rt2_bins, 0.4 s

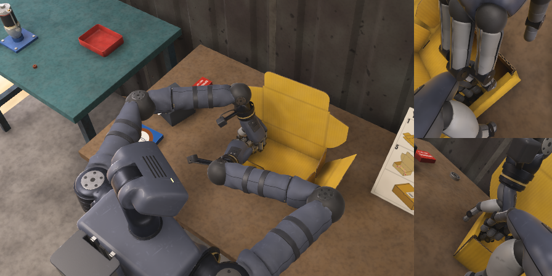R 490 88 75, 31 11 -94, 91 26 33, 69, tips 15 5 124, 22 90 125, 4 88 125, -12 89 121, -27 90 109. L 578 123 32, 2 37 -93, 3 93 37, 33, tips 15 -23 125, 21 -72 126, 4 -70 125, -12 -70 121, -28 -73 109. Base. Camera -245 -552 1370, 44 46 -77, 64 -76 -9

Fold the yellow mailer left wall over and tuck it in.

0 128 128 128 128 128 128 111 128 128 128 127 127 128 128 128 128 128 128 128 128 128 128 128 128 133 127 128 129 174 128 128 128 128 129 128 128 128 128 128 128 128 128 128 128 128 128 128
